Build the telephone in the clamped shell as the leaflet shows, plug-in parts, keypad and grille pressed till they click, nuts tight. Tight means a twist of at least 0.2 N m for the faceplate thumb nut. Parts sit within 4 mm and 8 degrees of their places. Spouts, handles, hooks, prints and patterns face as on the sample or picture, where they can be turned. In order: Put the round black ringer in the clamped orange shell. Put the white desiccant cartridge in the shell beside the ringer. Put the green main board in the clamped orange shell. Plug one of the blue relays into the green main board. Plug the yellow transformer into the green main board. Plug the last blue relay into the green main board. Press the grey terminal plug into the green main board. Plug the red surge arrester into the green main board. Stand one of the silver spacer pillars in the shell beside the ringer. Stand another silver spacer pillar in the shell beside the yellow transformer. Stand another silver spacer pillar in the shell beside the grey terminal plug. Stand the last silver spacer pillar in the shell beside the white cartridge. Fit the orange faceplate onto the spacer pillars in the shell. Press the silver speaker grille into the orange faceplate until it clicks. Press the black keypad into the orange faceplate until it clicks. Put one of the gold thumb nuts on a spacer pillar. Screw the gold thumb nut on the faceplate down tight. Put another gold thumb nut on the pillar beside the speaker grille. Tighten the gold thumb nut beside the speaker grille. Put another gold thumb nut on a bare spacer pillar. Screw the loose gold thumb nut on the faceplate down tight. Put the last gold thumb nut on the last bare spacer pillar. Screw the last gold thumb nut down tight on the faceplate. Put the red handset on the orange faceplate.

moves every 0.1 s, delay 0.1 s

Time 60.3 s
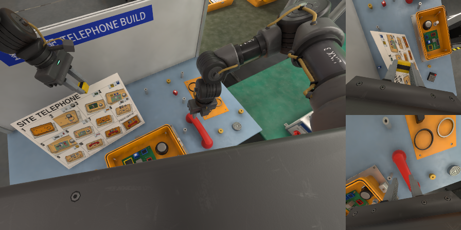C563 R527663326500600500597500526030e579564341 L424612325527596497487500401031e363527287

L540514441500539500500e519500520
L535520438499536500500e520507523
L529525438499534500500e522513526
L523533439499531500500e524522529
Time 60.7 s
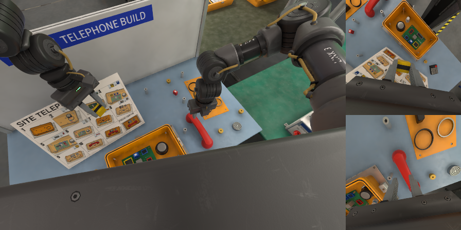C563 R527663326500600500597500526030e579564341 L437617305522596486445500416031e368527293

L519539443500527499500e528532530
L514548451499522499500e528544529
L510556461500517499500
L506564474500511500500
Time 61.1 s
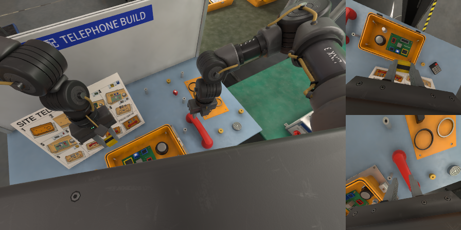C563 R527663326500600500597500526030e579564341 L445634281515596477417500445031e381545307

L503568485500506500500
L500567494
L499563498501501500500e503553492
L499553500
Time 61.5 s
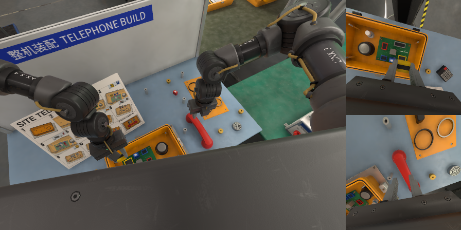C563 R527663326499600500597500526030e579564341 L447657276513596475412500452031e384565307

L500543501
L500530501
L500521500
L499512500
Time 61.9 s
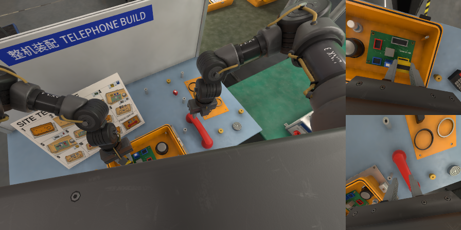C563 R527663326499600500597500526030e579564341 L447675276513596476412500452031e385579304

L500506500
hold
L501500500
hold
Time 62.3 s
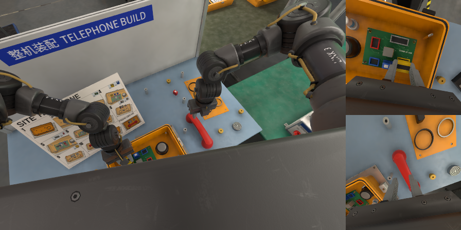C563 R527663326500600500597500526030e579564341 L446678276513596476412500452031e385581303

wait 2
L500501499
L500502499499500500500
L500505499
L501507499
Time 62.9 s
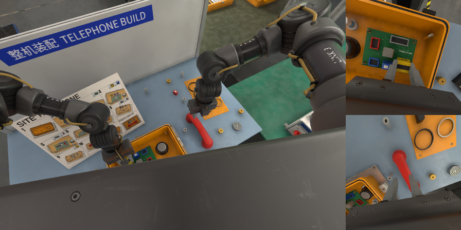C563 R527663326500600500597500526030e579564341 L446679276513596475412500452031e385582303

L500507499
L500506500
L500507500
L500509500
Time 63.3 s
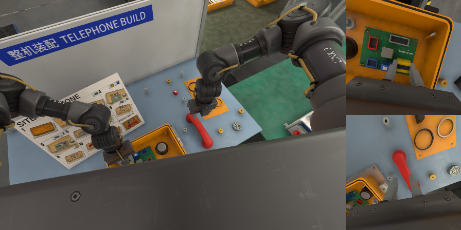C563 R527663326500600500597500526030e579564341 L447682276513596475412500452031e385584302

L500509500
L500508500
L500508499
hold
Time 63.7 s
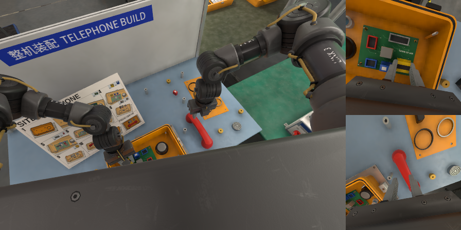C563 R527663327499600500597500526030e578564341 L446683276513596475412500452031e385585302

L500505499
L500502499
L500501499
hold
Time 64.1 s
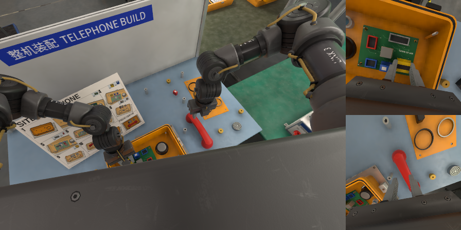C563 R527663326500600500597500526030e579564341 L447683276513596476412500452031e385585302

hold
L500500500
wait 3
L500500500500500500510
L500500500500500500508
hold
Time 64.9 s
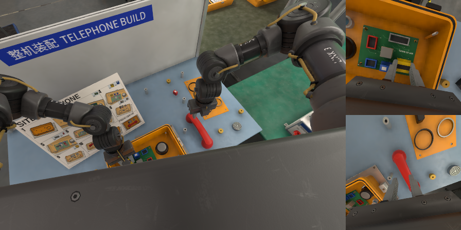C563 R527663326500600500597500526030e579564341 L447683276513596476412499452035e385585302

hold
hold
hold
L500491499
L500480499
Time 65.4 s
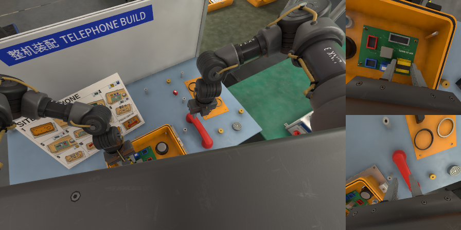C563 R527663326500600500597500526030e579564341 L447682276513596475412500452039e385584302

L500463501
L500450504500499500500
L500438510500496500500e495448512
L500433516500494500500e492438510
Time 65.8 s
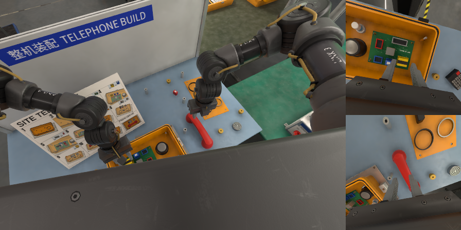C563 R527663326500600500597500526030e579564341 L447668276513596476413500451039e384576304

L499431524500490500500
L498434531499487500500
L497439540499483500500
L496444547499480500500
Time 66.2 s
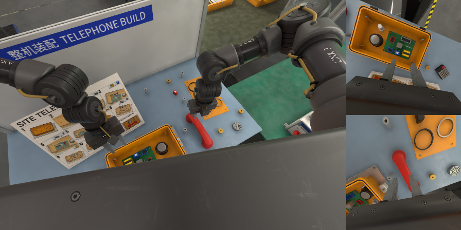C563 R527663326499600500597500526030e579564341 L446642286517596478421500439039e380553306

L494450554500475500500
L492455559500472500500e485464483
L488460564500468499500e487471483
L484466565500466499500
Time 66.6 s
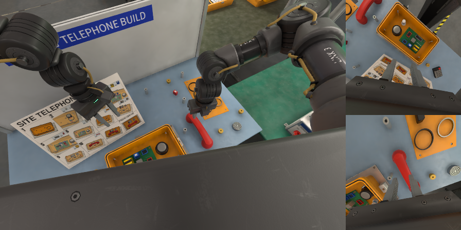C563 R527663326500600500597500526030e579564341 L443621310524596486450500413039e372533298

L479472565500463500500
L474477564500460500500
L469483559500459500500
L465488553500459500500e493498493
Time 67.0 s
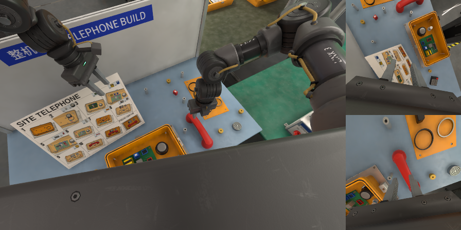C563 R527663326500600500597500526030e579564341 L433611335528596499500499400039e369530294

L461493545500459501500e491501492
L456497539501458501500e490502491
L451500532501458501500
L447503526501458500500
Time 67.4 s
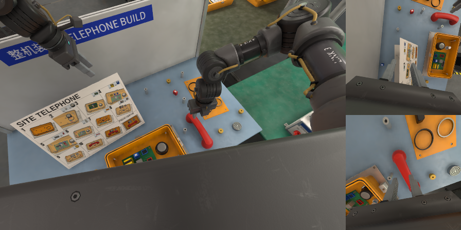C563 R527663326499600500597500526030e579564341 L417610351524596514553499415039e366530291

L443507518500459500500
L438510512500459500500
L435514505500459501500e482510481
L433518498500459501500e481510478
